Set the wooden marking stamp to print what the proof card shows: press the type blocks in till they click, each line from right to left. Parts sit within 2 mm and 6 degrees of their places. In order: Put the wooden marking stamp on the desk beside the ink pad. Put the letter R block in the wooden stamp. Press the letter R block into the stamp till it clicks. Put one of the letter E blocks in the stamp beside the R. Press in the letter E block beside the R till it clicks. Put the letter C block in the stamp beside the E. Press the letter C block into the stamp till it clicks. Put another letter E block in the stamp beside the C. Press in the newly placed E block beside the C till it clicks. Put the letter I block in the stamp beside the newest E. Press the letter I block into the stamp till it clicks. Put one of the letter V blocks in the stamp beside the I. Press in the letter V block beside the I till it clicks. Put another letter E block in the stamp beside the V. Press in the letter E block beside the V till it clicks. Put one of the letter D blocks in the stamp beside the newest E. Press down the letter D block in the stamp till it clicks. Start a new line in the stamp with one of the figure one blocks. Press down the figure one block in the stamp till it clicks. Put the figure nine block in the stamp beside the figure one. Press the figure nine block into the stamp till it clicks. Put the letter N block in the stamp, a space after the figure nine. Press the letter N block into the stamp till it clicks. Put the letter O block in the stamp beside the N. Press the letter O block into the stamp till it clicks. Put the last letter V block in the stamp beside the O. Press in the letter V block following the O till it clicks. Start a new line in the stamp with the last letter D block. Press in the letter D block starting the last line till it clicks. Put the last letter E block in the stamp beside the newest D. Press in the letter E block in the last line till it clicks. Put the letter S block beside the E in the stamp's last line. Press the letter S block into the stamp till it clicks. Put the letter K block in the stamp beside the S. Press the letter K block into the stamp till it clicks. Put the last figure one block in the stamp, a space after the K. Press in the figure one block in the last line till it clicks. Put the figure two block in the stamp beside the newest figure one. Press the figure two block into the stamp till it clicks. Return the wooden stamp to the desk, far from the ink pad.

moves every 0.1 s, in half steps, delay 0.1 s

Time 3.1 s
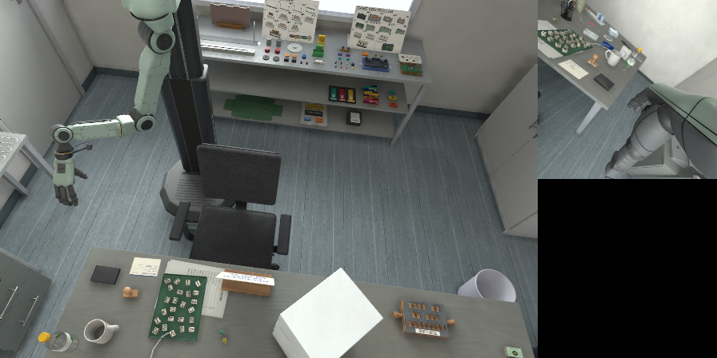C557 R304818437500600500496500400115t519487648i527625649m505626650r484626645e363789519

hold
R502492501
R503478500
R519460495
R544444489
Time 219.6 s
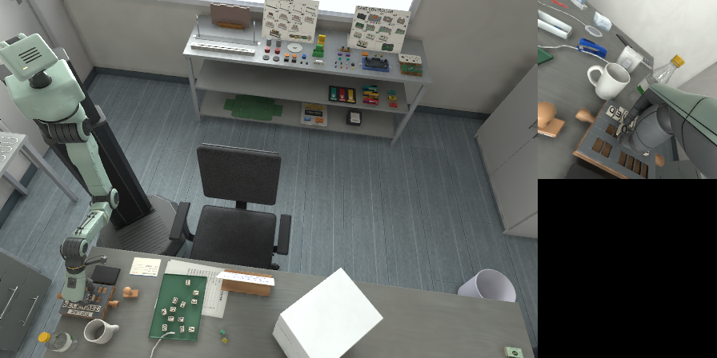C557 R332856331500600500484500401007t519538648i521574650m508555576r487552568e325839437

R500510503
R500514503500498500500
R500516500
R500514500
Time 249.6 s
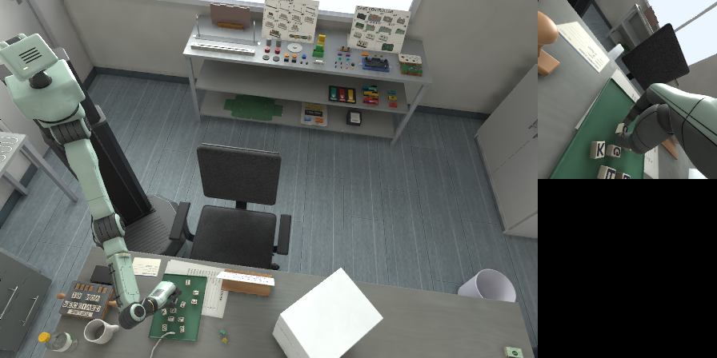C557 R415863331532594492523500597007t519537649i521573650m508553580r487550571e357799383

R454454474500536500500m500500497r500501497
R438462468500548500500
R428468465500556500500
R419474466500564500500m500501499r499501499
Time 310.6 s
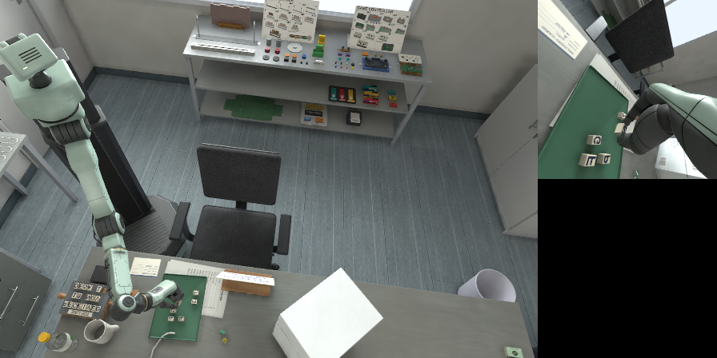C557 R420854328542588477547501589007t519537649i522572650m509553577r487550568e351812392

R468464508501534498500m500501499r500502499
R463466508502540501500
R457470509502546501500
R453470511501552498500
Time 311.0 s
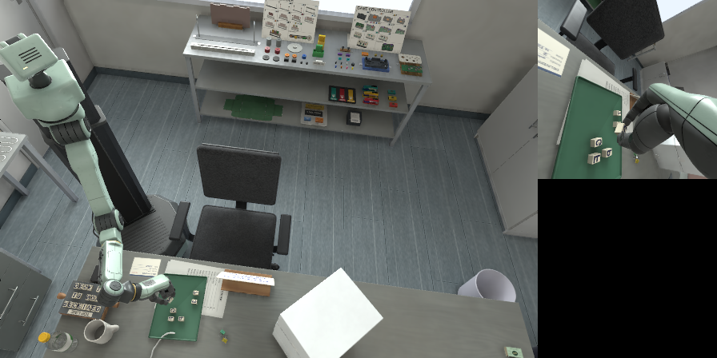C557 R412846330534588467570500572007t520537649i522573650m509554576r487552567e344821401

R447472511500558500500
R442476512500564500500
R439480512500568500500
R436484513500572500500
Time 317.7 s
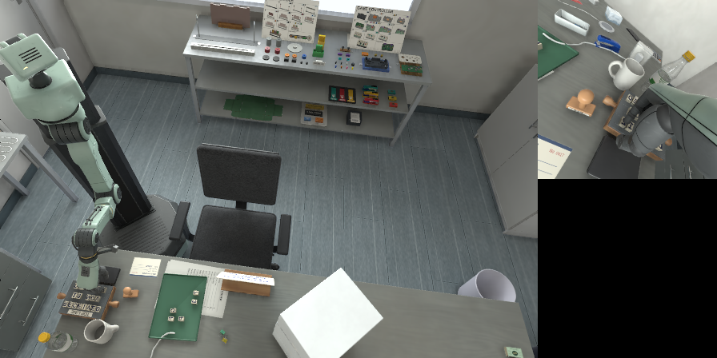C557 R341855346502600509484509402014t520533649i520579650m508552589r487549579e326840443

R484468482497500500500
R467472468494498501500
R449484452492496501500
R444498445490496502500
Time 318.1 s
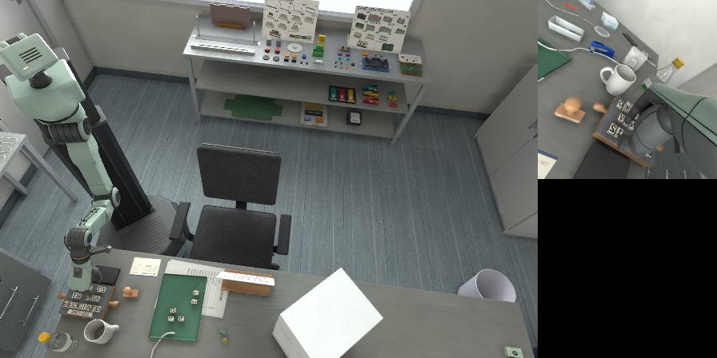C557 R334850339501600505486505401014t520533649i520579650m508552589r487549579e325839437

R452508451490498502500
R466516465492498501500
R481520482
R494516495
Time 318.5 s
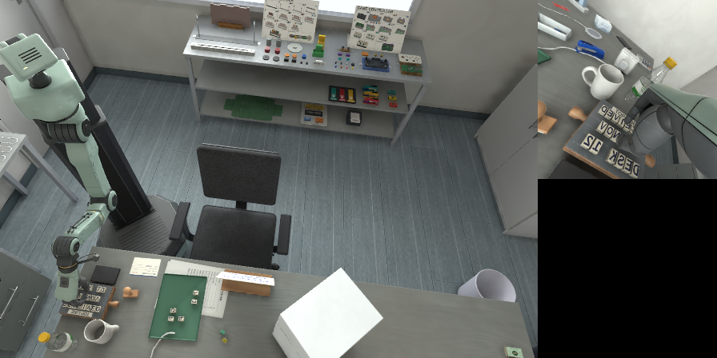C557 R326853330500600500488500401014t520533649i520579650m508552589r487549579e323838435

R499510502
hold
hold
hold
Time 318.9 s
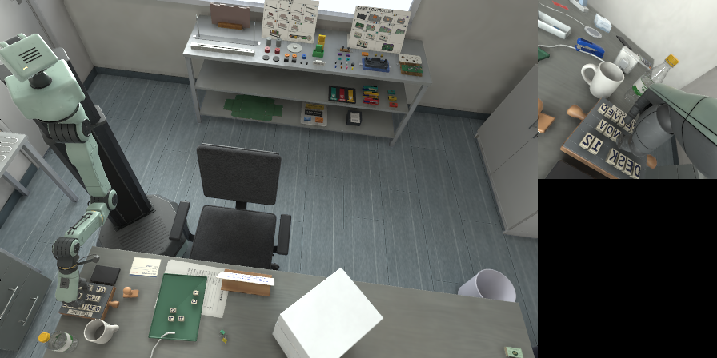C557 R326854330500600500487500401014t520533649i520579650m508552589r487549579e323839436

hold
Rt500499500i500502500
Rt499485503i500517501m499503508r500500504
Rt499460500i501546494m497524535r499506525
Rt499440488i502563482m496569545r496544552
Rt499441477i503551480m497592527r493592543
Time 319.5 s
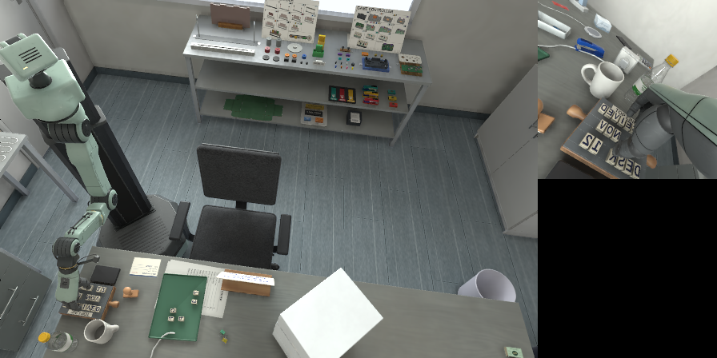C557 R326854330500600500487500401086t519495649i521623645m505577626r485557609e323839436

Rt500462478i506527486m500572504r497598514
Ri505514490m501535492r502564490
Rt501496495m501515493
Rt501498497r502507496
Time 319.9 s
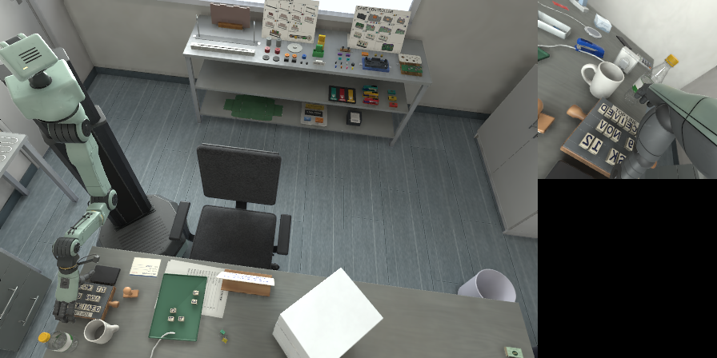C557 R326854330500600500488500401115t519457627i527654627m505651629r483653624e323839436

R501502498t501502501i501496504m500500503r500498503
R501510498503502500500t500506505i500491508m500493508r500494507
R498522499504502501500t500509509i500489510m500489510r500490509
R498538499504500501500t500511510i500495505m500494505r500494505
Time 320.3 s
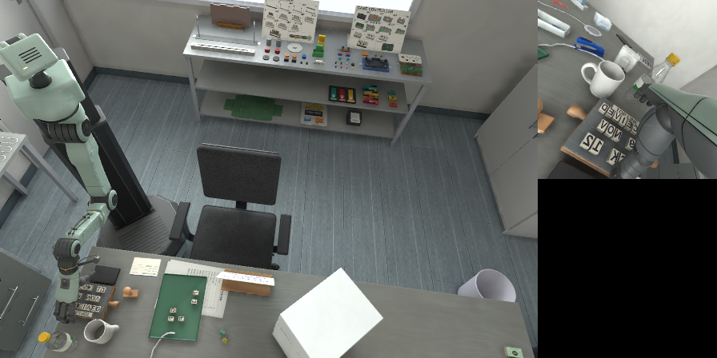C557 R326856330500600502487502401115t519462631i527647634m505648635r484649630e323839436

R500550500503500500500t500504504i500495504m500494504r500494505
R500548500t500502502i500497503
R500538500500500500500t500501500
R500526500
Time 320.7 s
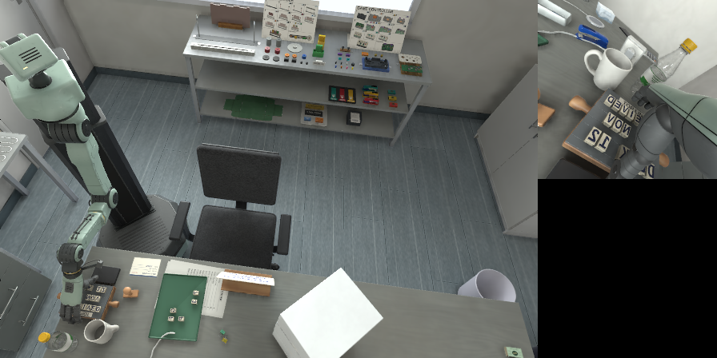C557 R326866330500600503487503401115t520468637i527642638m505642639r484643635e323839439

R500516500t500502500i500499500
Rt499500500i500498501m500499501
Rt500501501i501500500m500500501
R500500500
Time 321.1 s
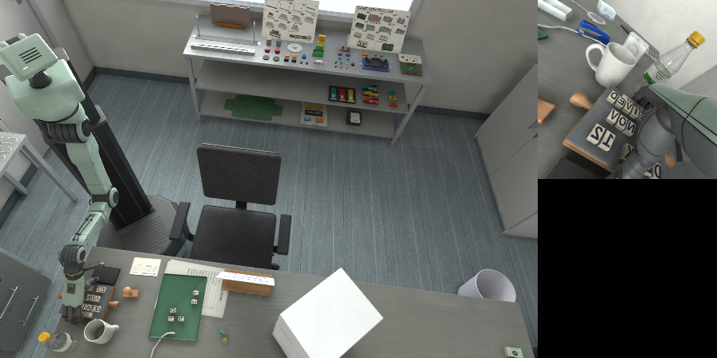C557 R326868330500600503487503401115t519470638i528642639m505642640r484643635e323839440

Ri500501499
Rt500502501i500496502m500497502r500496502
Rt500505503i500494504m500494504r500494504
Ri500495504
Ri500496503m500495504r500496503
Ri500495503m500495503r500495503
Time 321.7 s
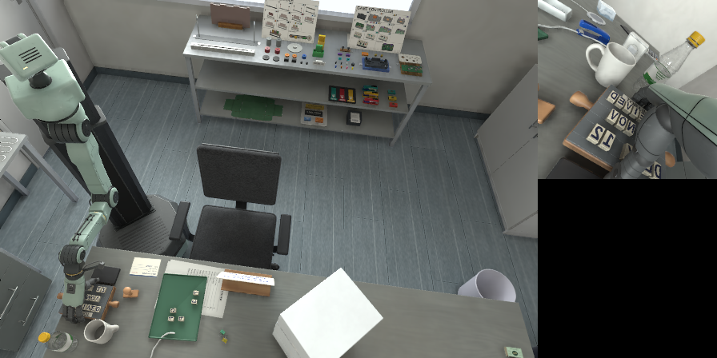C557 R326868330500600503487503401115t519475641i528636642m505636644r484637639e323839440

Rt500502501i500495503m500494503r500495503
Rt500503502i500497502m500494503r500495503
Rt500503502i500501499m500499500r500496503
Rt501503501i500497501m500499500r500495503
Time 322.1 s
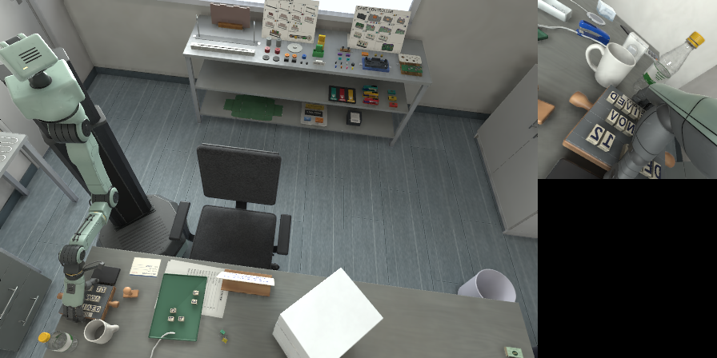C557 R326868330500600503487503401115t519476642i528634645m505632647r484632642e323839440

Rt501514503i499490503m500496500r500498501
Rt501525505i499484505m500491501r500495501
Rt500528506i499482505m500489502r500493502
Rr500493502
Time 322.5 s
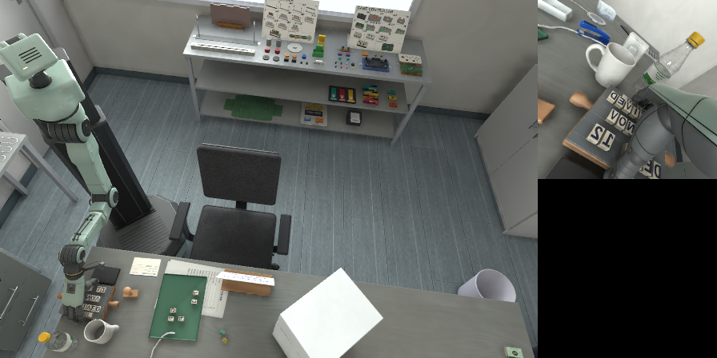C557 R326868330500600503487503401115t520480643i527632645m505632646r484632643e323839440

hold
Ri500483505
hold
hold
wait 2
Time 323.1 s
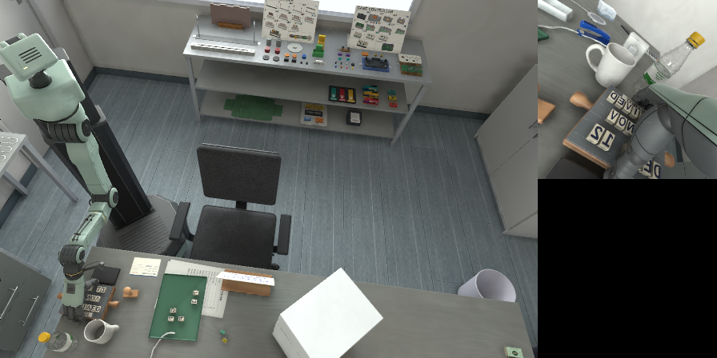C557 R326868330500600504487504401115t520480644i527632645m505632647r484631643e323839439

hold
R500500500
R502494501t499526505i500482505m500489502
R500484503
R501468506
R500446510t497525504
R502426517
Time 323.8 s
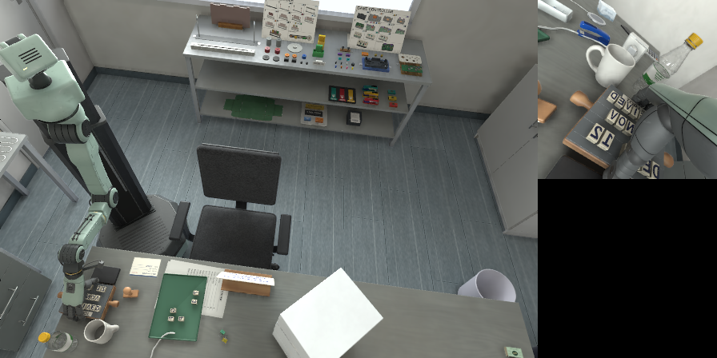C557 R326865331500600504487504401115t521480644i527632645m505632647r484631643e323839439

R507418526
R517414534
R529418541500494500500
R540426543500482500500t496525504i500481505r501494502
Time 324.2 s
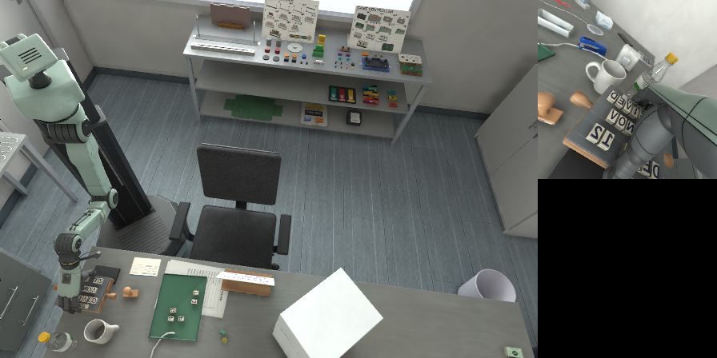C557 R329848337500600503487503401115t520480644i527632645m505632647r484631643e324839437

R546438542500472500500
R552452537500462500500
R558462536500456500500t495524504r501493502
R565466537500454500500
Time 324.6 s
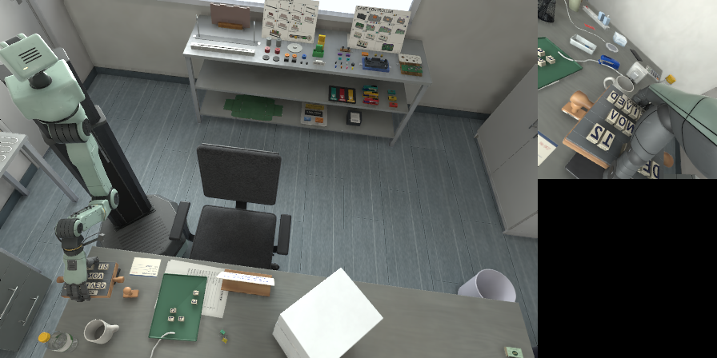C557 R339838346499600502510502401115t520480644i527632645m505632647r484632643e325839437

R574470539498454499500
R581476539498458499500
R588482540498462499500
R592486538498470499500
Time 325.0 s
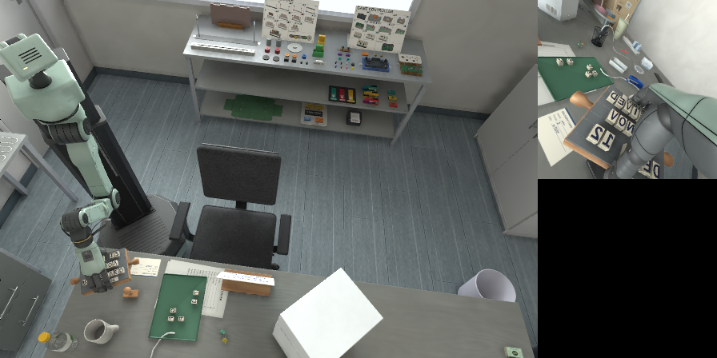C557 R355833355499600500542501409115t519480644i527632645m505632647r484632643e328839437

R594490537501478498500
R593492534501484498500
R590494531500490497500
R583496528498494499500
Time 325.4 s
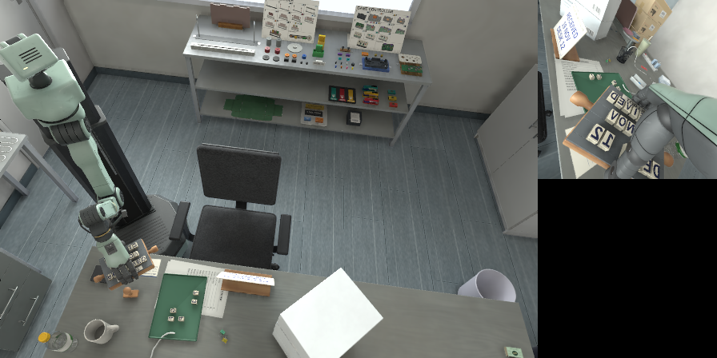C557 R376832362499600500555501417115t519480644i528632645m505632647r484632643e333839437

R574496523
R562496519t496523504m501488502r500493502
R552496516
R541496513
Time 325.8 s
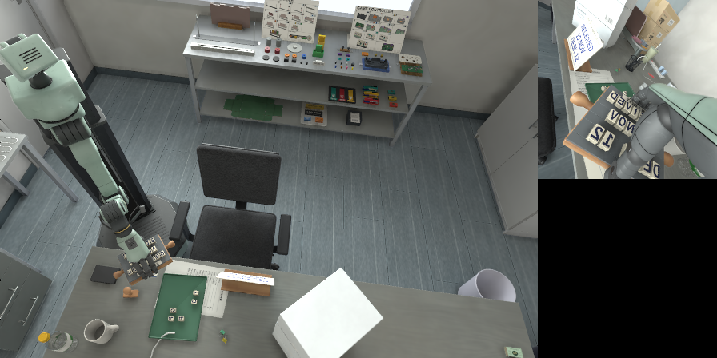C557 R391833367499600500557501418115t519480644i528632645m506632647r484632643e337838438

R529496508
R518494507
R509494505
hold
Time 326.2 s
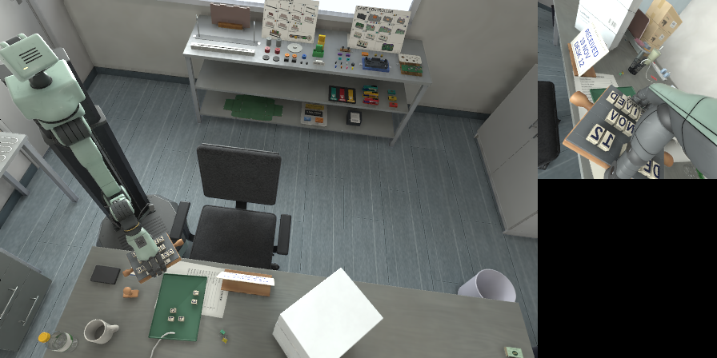C557 R397834369499600500557500418115t519480644i528632645m506632647r484632643e339838438

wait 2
R500492500
hold
R499488502
R499478502e503484497
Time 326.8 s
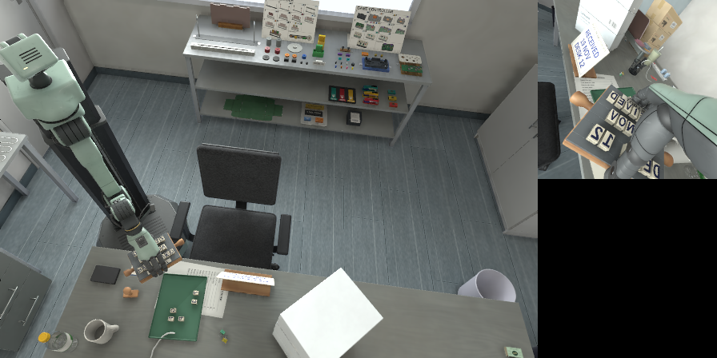C557 R397834369500600500557500418115t519480644i528632645m506632647r484632643e339838438

R499466502e501470498
R500454500t497522504i500480506m500488502e503460497
R499446502e506456492
R500440500e509454489
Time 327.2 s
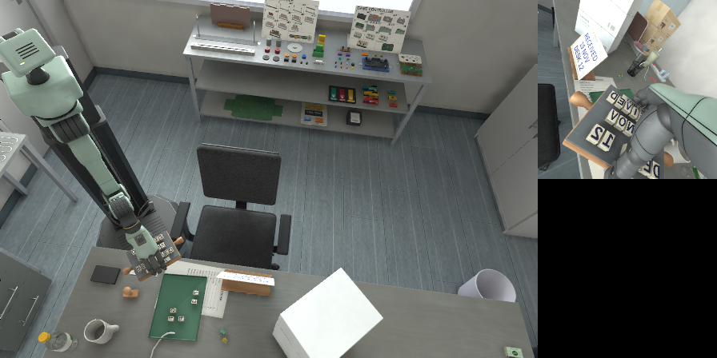C557 R397827369500600500557500418115t519480644i528632645m506632647r484632643e339830437

R500446500e506456492
R499452502e504458495
R499454502e503460497
R499452502e504458495
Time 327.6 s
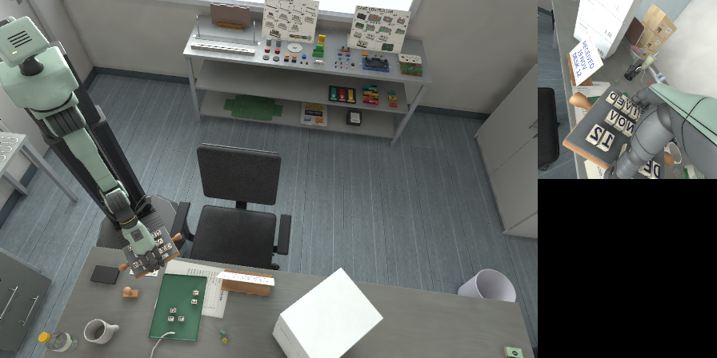C557 R397816369500600500557500418115t519480644i528632645m506631647r484631643e340821437

R500452500e504458495
R500456500e501458498
R499454502e503458497
R499452502e504458495
